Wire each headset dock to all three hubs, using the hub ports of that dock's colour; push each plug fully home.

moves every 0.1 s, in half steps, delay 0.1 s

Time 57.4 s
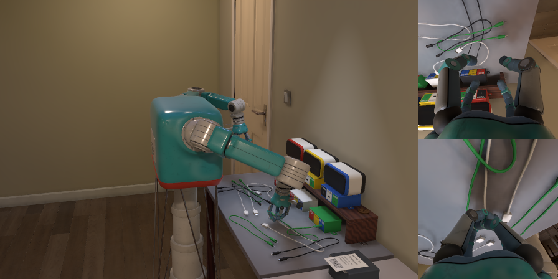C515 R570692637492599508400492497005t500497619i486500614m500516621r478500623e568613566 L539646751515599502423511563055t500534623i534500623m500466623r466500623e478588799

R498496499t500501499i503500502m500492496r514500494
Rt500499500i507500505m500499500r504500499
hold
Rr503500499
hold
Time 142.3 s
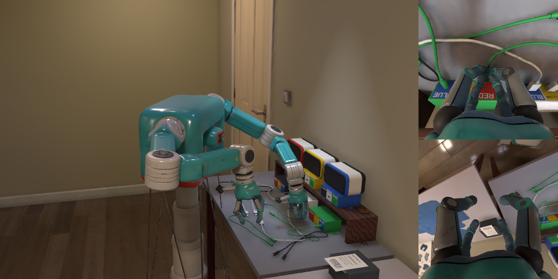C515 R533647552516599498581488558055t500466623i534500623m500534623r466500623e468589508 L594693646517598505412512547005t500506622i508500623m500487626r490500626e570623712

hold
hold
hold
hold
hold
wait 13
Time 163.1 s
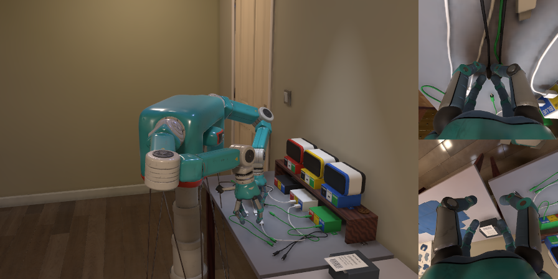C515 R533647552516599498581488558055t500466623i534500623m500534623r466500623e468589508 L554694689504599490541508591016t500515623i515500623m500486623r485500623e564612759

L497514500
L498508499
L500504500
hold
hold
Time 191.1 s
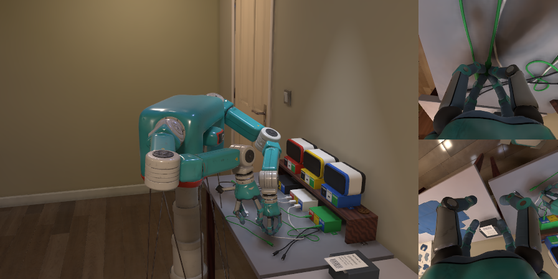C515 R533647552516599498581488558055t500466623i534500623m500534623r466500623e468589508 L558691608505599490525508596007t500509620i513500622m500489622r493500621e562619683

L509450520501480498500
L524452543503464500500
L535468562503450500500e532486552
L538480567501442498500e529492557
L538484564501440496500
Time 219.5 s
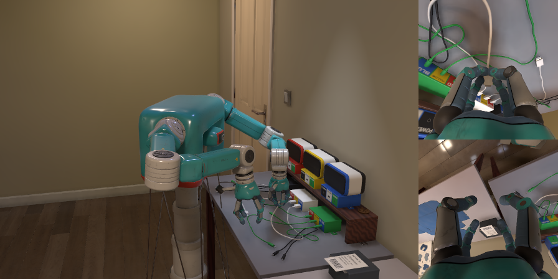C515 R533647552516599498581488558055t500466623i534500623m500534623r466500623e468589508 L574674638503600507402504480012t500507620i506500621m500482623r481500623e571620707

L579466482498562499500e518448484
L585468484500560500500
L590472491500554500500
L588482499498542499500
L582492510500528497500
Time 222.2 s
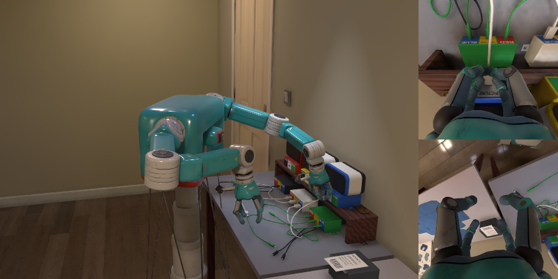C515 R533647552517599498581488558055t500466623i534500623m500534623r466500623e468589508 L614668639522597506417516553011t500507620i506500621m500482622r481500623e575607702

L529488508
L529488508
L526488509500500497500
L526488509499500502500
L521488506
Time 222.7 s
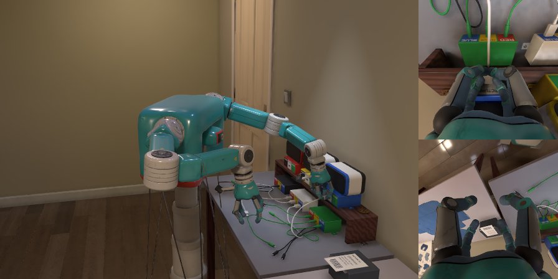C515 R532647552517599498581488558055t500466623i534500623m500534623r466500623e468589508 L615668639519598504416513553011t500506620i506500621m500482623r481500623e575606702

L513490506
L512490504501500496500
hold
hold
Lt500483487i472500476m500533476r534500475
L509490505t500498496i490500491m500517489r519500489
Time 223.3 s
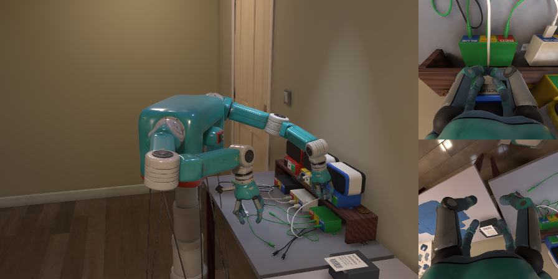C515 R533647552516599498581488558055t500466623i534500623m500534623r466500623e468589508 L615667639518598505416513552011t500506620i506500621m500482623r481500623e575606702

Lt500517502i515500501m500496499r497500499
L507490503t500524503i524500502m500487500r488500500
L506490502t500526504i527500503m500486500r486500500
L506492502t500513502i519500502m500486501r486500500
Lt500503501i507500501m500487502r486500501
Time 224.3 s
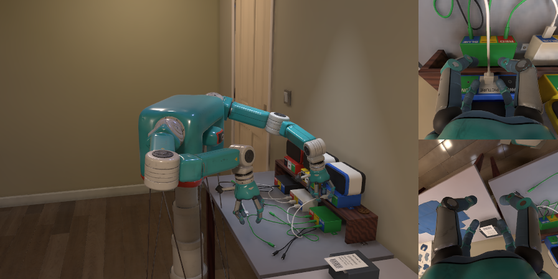C515 R533647552516599498581488558055t500466623i534500623m500534623r466500623e468589508 L613666638520598505416514553050t500531624i531500623m500467623r468500623e576605702

L480478499m500493501r491500501
L454490491499496502500m500499500r497500500
L431494483497478503500m500506500r506500500
L423494481495458503500m500507499r508500499
L424498482492446504500m500506499
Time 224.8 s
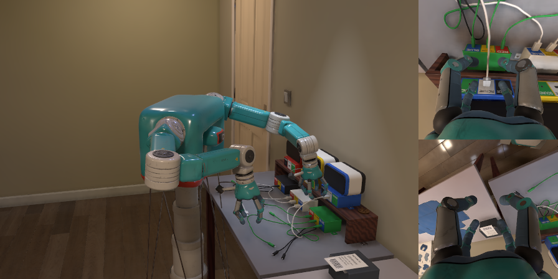C515 R533647552516599498581488558055t500466623i534500623m500534623r466500623e468589508 L599663635517598506407514533051t500531624i531500623m500466623r466500623e576606703

L433498487492442504500m500504500r504500500
L438502494495442503500
L442506502495442503500e493522499
L449514512495440503500r501500500e494526508
L455518520496440505500
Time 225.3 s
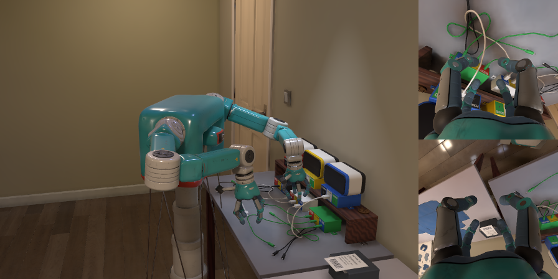C515 R533647552516599498581488558055t500466623i534500623m500534623r466500623e468589508 L584665635511599508402512484048t500531624i531500623m500469623r469500623e573612703

L463522527497442503500
L469524532497442503500
L475528537499440502500
L480530540500440503500
L482532545500442503500
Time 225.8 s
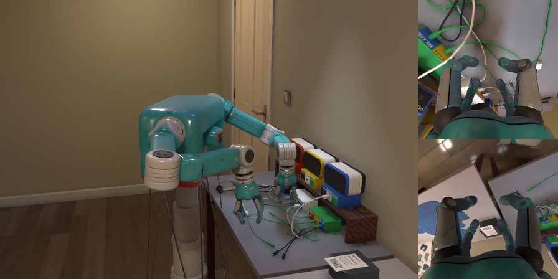C515 R533647552516599498581488558055t500466623i534500623m500534623r466500623e468589508 L576672644502599510425508435048t500531624i531500623m500469623r469500623e570623710

L483534546502442501500
L481540546502444501500e483534543
L481544546503448503500
L485544534502460501500
L492538519502476501500
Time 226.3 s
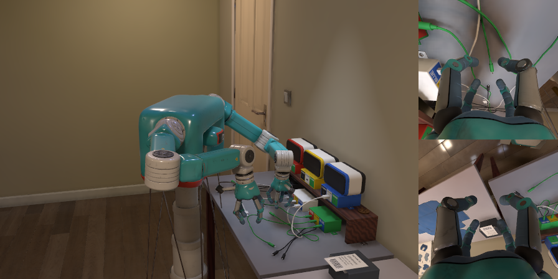C515 R533647552516599498581488558055t500466623i534500623m500534623r466500623e468589508 L572684655495599511464509407048t500531624i531500623m500469623r469500623e565633721

L497522507500488500500
hold
hold
hold
L491506508501498498500t500494499i495500500m500505500r505500500
L483516517500494497500
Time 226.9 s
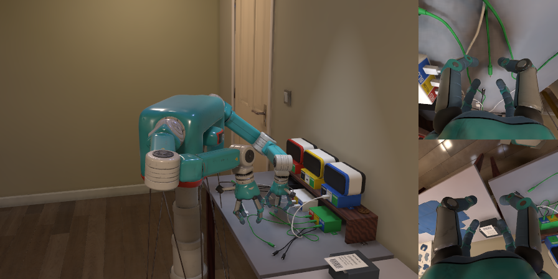C515 R533647552516599498581488558055t500466623i534500623m500534623r466500623e468589508 L571687656494599511469509405048t500531624i531500623m500469623r469500623e563635722

L482524519498494499500t500494500m500505500r505500500
L487528513498496499500t500495500i495500500m500505500r506500500
L495532506500498500500i495500500m500505500r505500500
L499532502t500496499i494500499m500507498r507500498
L499520502t500488495i483500493m500518492r518500492
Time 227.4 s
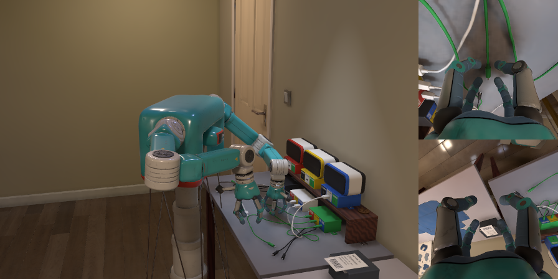C515 R533647552516599498581488558055t500466623i534500623m500534623r466500623e468589508 L569695659495599510473509404032t500522623i523500623m500477623r477500623e560639725

Lt500500501i499500500m500501500r501500500
Lt500503502m500496502r496500502
Lm500491504r492500504
L498498499t500498501i499500502m500501502r501500502
L498500499498498499500t500496500r504500500
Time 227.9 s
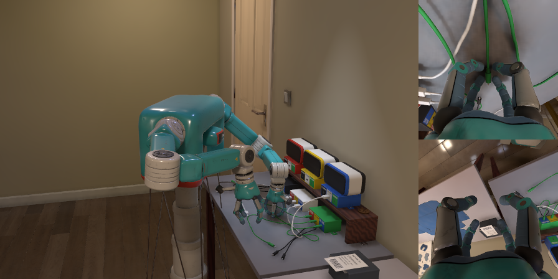C515 R533647552516599498581488558055t500466623i534500623m500534623r466500623e468589508 L568697660495599510473508404026t500519623i520500623m500479624r479500624e559639725

L498504499t500495500i495500500m500506499r506500499
Lt500495500i495500500m500507499r506500499
L496504502t500496500i495500500r505500500
Lt500496500i495500500m500505500r504500500
Lt500496500i495500500m500499500r499500500
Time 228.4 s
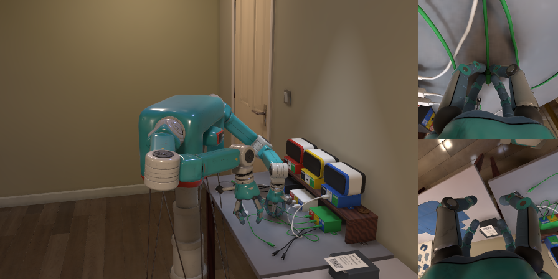C515 R533647552516599498581488558055t500466623i534500623m500534623r466500623e468589508 L569697659495599509474508404013t500512623i514500623m500485624r486500623e559640725

Lt500496500i495500500
Lt500496498i494500497m500509496r508500497
Lt500486491i479500486m500525486r524500486
L497502503t500477483i468500473m500536473r535500474
Lt500475480i465500468m500537468r537500468
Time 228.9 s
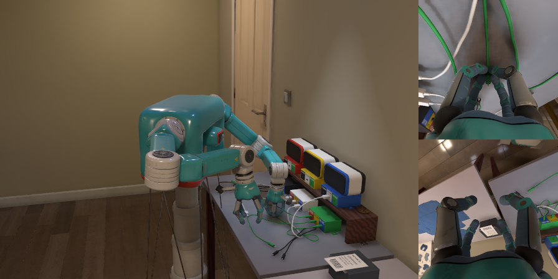C515 R533647552516599498581488558055t500466623i534500623m500534623r466500623e468589508 L569697659495599509474508404008t500509622i509500622m500488623r488500622e559640725

Li468500471r536500469
Lt500479483
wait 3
L499498502
L499496502
L499492502
L499486502
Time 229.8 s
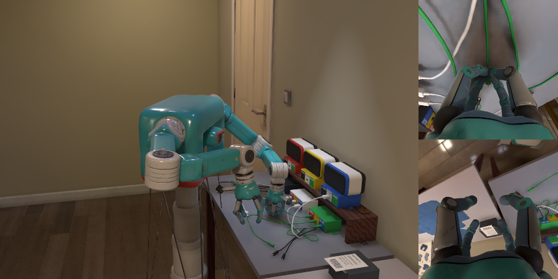C515 R533647552516599498581488558055t500466623i534500623m500534623r466500623e468589508 L568697659495599510474508404004t500506620i507500621m500488622r488500622e559640726

L500472500
L498462499
L500454500
L499450502499500502500e516480503
L499454502
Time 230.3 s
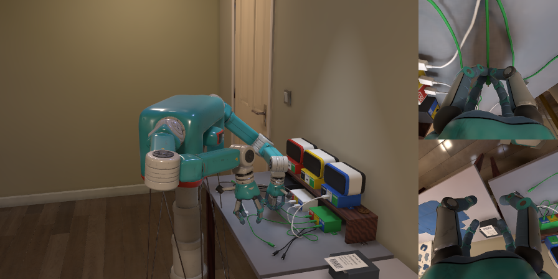C515 R533647552516599498581488558055t500466623i534500623m500534623r466500623e468589508 L568687659495599509474508404004t500506620i507500621m500488622r488500622e562636726

L498464499
L497480500
hold
hold
hold
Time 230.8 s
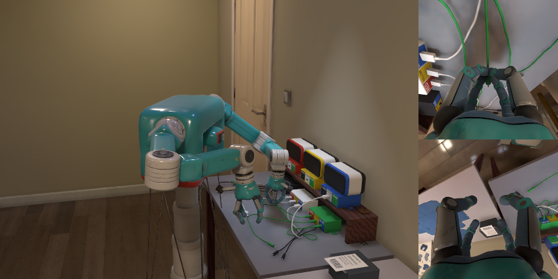C515 R533647552516599498581488558055t500466623i534500623m500534623r466500623e468589508 L568683659494599509474507404004t500506620i507500621m500488622r488500622e563635726

hold
B500500497
L500496500 B500500485
B500500467
R496498499 L497496497 B500499451
R496498499 B500498442
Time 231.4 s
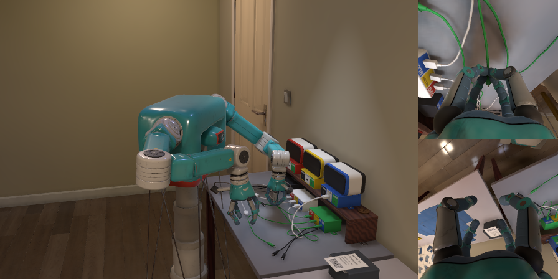C515 R524647548516599496585488551055t500466623i534500623m500534623r466500623e456589510 L568682652495599509466507406004t500506620i507500621m500488622r488500622e569635719

R498498499 B500496436
B500495435
B500493442
B500491454
B500489468
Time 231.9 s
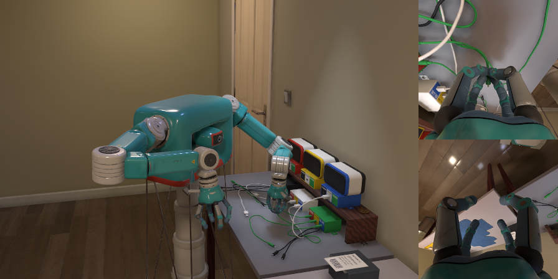C515 R501647541515599493594488531055t500466623i534500623m500534623r466500623e426589518 L566682634497599510447507416004t500506620i507500621m500488622r488500622e581635699

B501488484
R503498500 L500498503
R502498501
hold
hold
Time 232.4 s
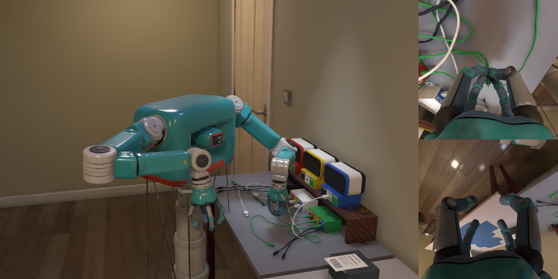C515 R498647541515599492595488528055t500466623i534500623m500534623r466500623e422589520 L566682631498599510444507417004t500506620i507500621m500488622r488500622e583635696

hold
B500500500
hold
hold
L512482489500510500500
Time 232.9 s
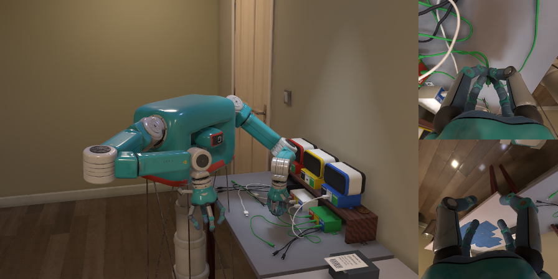C515 R498647541515599493595488529055t500466623i534500623m500534623r466500623e422589520 L566682631498599510444507417004t500506620i507500621m500488622r488500622e583635696

R497498500 L526464477498522499500
L534456471497536500500
L533458472497550500500
L535462477498556499500
L534466481498558499500
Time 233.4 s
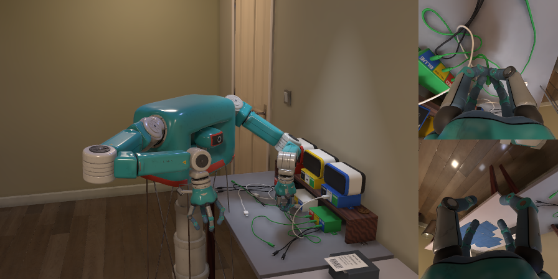C515 R498647541515599492595488529055t500466623i534500623m500534623r466500623e422589520 L575673624502600509418506443004t500506620i507500621m500488622r488500622e588626690

L535470485498558499500
L537474489500558497500
L539480496501558498500
L540484499501558498500
L543488501503558497500
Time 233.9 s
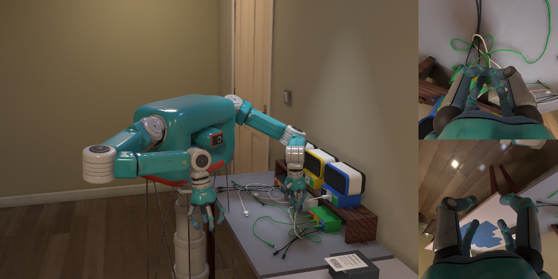C515 R498647540515599493595488529055t500466623i534500623m500534623r466500623e422589520 L586667621507600506401508494004t500506620i507500621m500488622r488500622e592617690

L546492507503558497500e516470513
L549494509503558497500e516470515
L555494511504558495500
L561498514505548497500
L566500517504534498500
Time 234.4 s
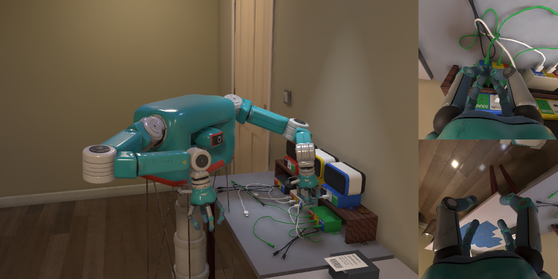C515 R498647540515599493595488528055t500466623i534500623m500534623r466500623e422589520 L600666623514599504411510544004t500506620i507500621m500488622r488500622e596610694

L563502518501520498500
R502496501 L550502515
L530500511
R499498502
L500496500
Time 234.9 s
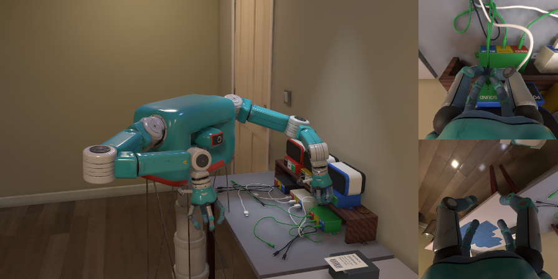C515 R498647541515599492595488528055t500466623i534500623m500534623r466500623e422589520 L612667627514599503415511552004t500506620i507500621m500488622r488500622e597608697

hold
hold
hold
hold
L506496505500502503500
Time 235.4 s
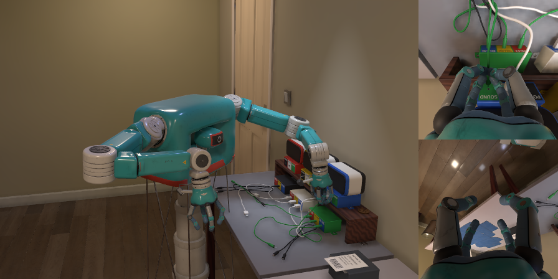C515 R498647541515599493595488528055t500466623i534500623m500534623r466500623e422589520 L612667626515599503415511552004t500506620i507500621m500488622r488500622e597608696

L513496506499502504500
L513498506
L510502503499500502500
L509502502
L507500503
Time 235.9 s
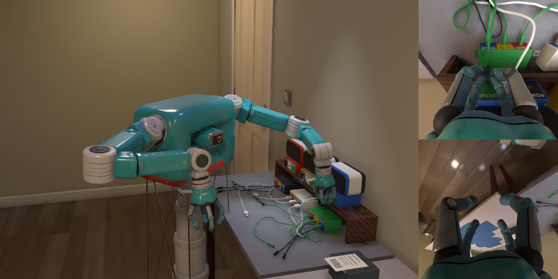C515 R498647541515599492595488528055t500466623i534500623m500534623r466500623e422589520 L615668627512599503415509553004t500506620i507500621m500488622r488500622e597608697

L509496505501500498500
L512494504501500496500
L512492504501500496500
L513490506501500496500
L519492505501500496500
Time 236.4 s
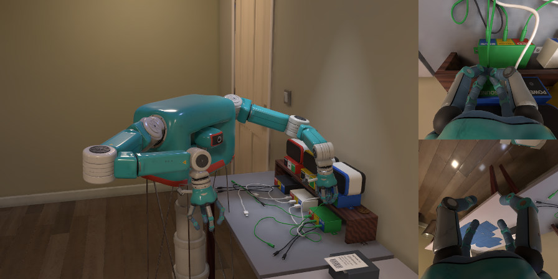C515 R498647541515599493595488528055t500466623i534500623m500534623r466500623e422589520 L617668628514599504416510553004t500506620i507500621m500488623r488500623e597608697

L523492506
L525492507
L525492507
L525490507498498499500
L525490507497498503500
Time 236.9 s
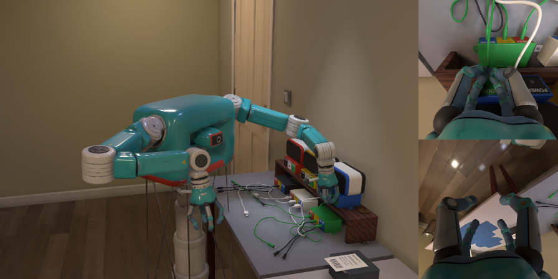C515 R498647541515599493595488528055t500466623i534500623m500534623r466500623e422589520 L618667628512599503416509553004t500506620i507500621m500488623r488500623e597607697

L516490505499498502500
L510492503
hold
L509492505
hold
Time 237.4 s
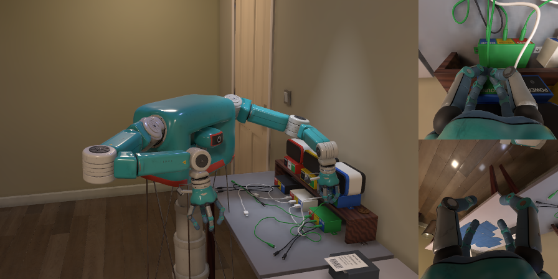C515 R498647541515599492595488528055t500466623i534500623m500534623r466500623e422589520 L618667628510599502415507553004t500506620i507500621m500488623r488500623e597608698

hold
L500498500500500500500
hold
hold
hold
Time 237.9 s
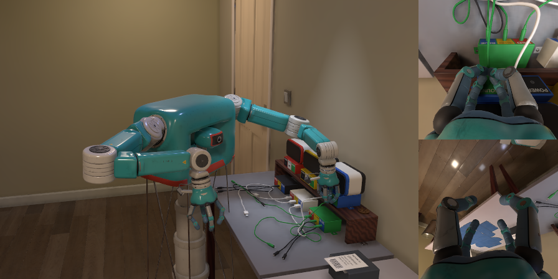C515 R498647541515599492595488528055t500466623i534500623m500534623r466500623e422589520 L618667628509600502415507553004t500506620i507500621m500488623r488500623e597608697

L500496500500500500500
hold
hold
hold
Lt500480485i470500473m500535470r535500470
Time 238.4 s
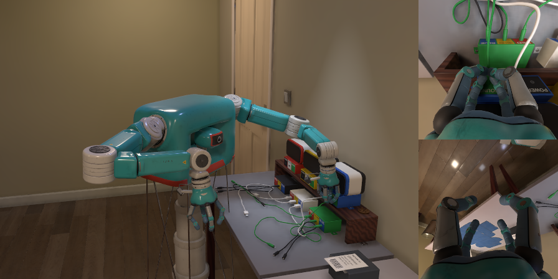C515 R498647541515599492595488528055t500466623i534500623m500534623r466500623e422589520 L618667628509600503415507553004t500506620i507500621m500488623r488500623e597608697

L503494503500500497500t500491492i481500485m500524482r524500482
L507492503t500511500i506500498m500500496r499500496
L507492503500500497500t500524503i522500502m500483500r483500500
Lt500526504i525500503m500480501r480500501
Lt500518503i522500504m500478502r478500502
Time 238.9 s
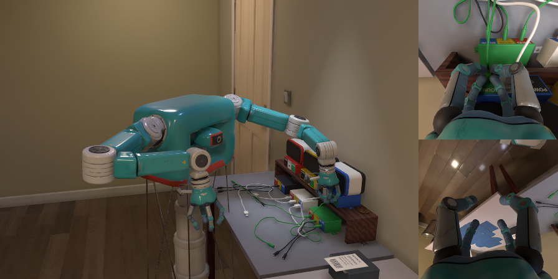C515 R498647541515599493595488528055t500466623i534500623m500534623r466500623e422589520 L617666628511599502415508553032t500525622i522500622m500480622r483500621e597607697

Lt500506501i510500501m500481501r477500502
Li502500500m500487500r476500502
Lt500499500m500499500r475500502
Lm500505500r474500502
L514500511r474500502
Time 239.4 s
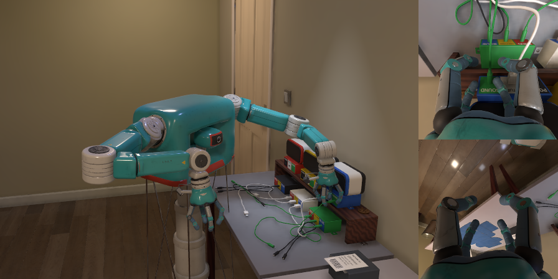C515 R498647540515599493595488528055t500466623i534500623m500534623r466500623e422589520 L617666627511599502415508552053t500531623i531500623m500465623r477500621e597607697

L514500511m500504500r473500502
L513500513r473500502
L513498513r472500502
L510494513m500501500r473500501
L508484512r474500501
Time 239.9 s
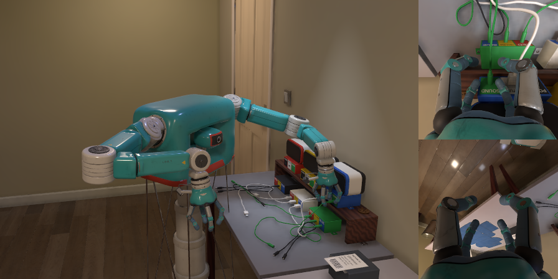C515 R498647540515599493595488528055t500466623i534500623m500534623r466500623e422589520 L616666627511599502415508552049t500531623i531500623m500469623r469500623e597607697

L501476508
L482480500
L454490493502506501500r484500499
L423496484500516503500r502500500
L407496478500528500500r517500500
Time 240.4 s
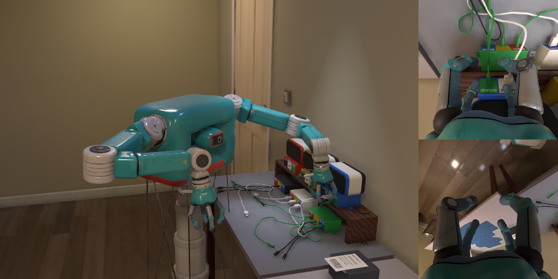C515 R498647541515599492595488528055t500466623i534500623m500534623r466500623e422589520 L604662625511599502419508559049t500531623i531500623m500469623r451500624e597607697

L401500476500538500500r519500500
L400504470500546503500r515500499
L403512465500550503500
L406524460500554500500
L414534456500556500500r502500500e478514448
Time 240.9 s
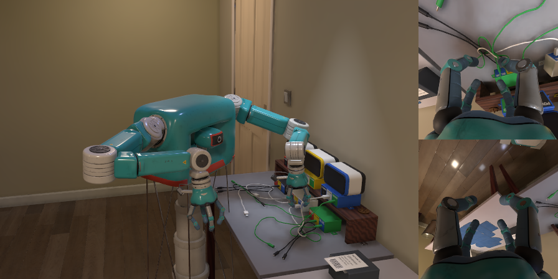C515 R498647541515599492595488528055t500466623i534500623m500534623r466500623e422589520 L581666616510599497449508586048t500531623i531500623m500469623r468500623e594611688

L421542451500556500500e473516444
L425548449500552500500e467522442
L427550451498548499500e463524444
L433546453498540499500
L443546462498532499500
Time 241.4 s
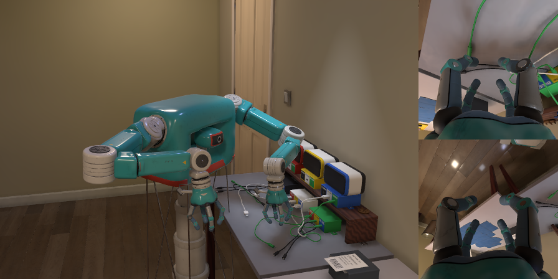C515 R498647541515599492595488528055t500466623i534500623m500534623r466500623e422589520 L560679603509599493493508599048t500531623i531500623m500469623r469500623e585616672

L463544475498522499500
L482538488500512500500
L493520497
hold
L499498502
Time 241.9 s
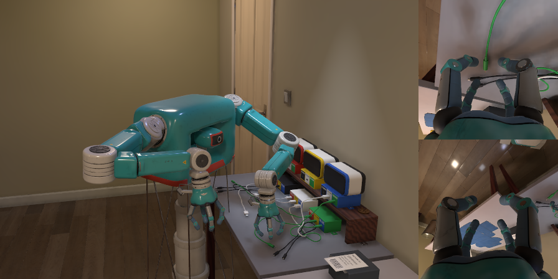C515 R498647541515599492595488528055t500466623i534500623m500534623r466500623e422589520 L555687599508599492504508600048t500531623i531500623m500469623r469500623e580620668

hold
L499500502498502499500t500495500i495500500m500504500r505500500
L496510499497510500500t500488500i488500500m500511500r512500500
L494518498499516502500t500491500i491500500m500509500r509500500
L497518497500512500500t500492497i488500496m500512496r512500496
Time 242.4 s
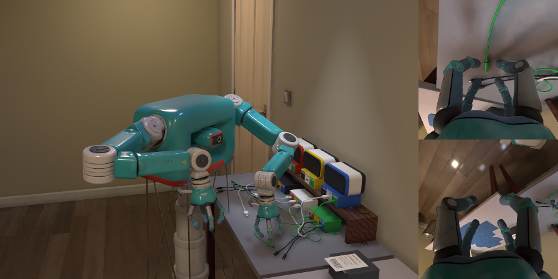C515 R498647541515599492595488528055t500466623i534500623m500534623r466500623e422589520 L554690599507599490511509599032t500522623i523500623m500476623r477500623e580621669

L498512499t500497500i497500500m500503500r503500500
L499510502t500493497i491500496m500509496r509500496
L499514502t500484493i479500489m500520490r521500489
L499522502t500498499i497500499m500503499r503500499
L500526500t500493497i489500495m500510495r511500495
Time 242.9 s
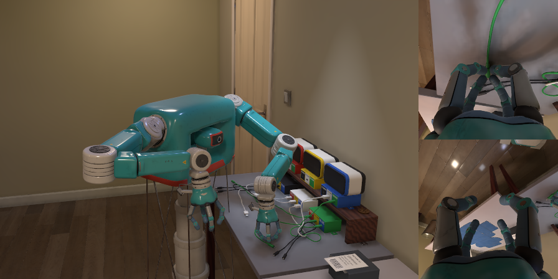C515 R498647541515599492595488528055t500466623i534500623m500534623r466500623e422589520 L554695598507599490513509599005t500510618i507500617m500491617r493500617e578624668

L500516500t500510504i512500506m500489506r488500506
L499504502t500508504
Li512500506m500487507r486500507
Li510500504m500487507r493500503
Li503500501m500486507r498500501
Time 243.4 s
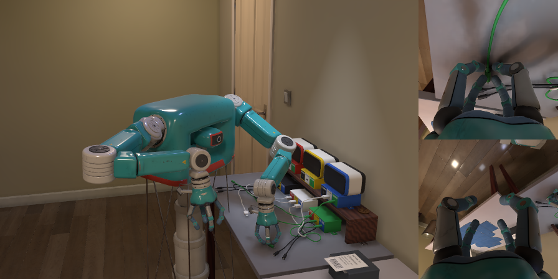C515 R498647541515599492595488528055t500466623i534500623m500534623r466500623e422589520 L554697598507599490513509599023t500518623i518500623m500482623r480500623e577625668

Lm500497501
Lm500502499
Li501500501m500504499
L500494500m500503499
L500490500t500502501
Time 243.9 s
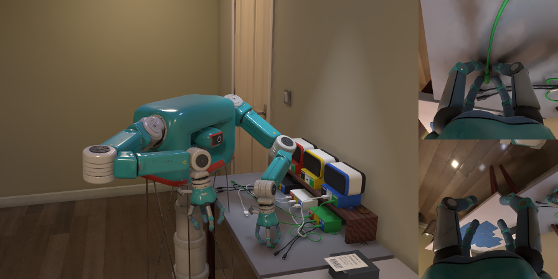C515 R498647541515599492595488528055t500466623i534500623m500534623r466500623e422589520 L554697598507599490513509599025t500519623i519500623m500480624r480500623e577625668

L498490499502500501500
L497494500t500501500
L497502500t500499500
L497508500501498498500t500499500
hold
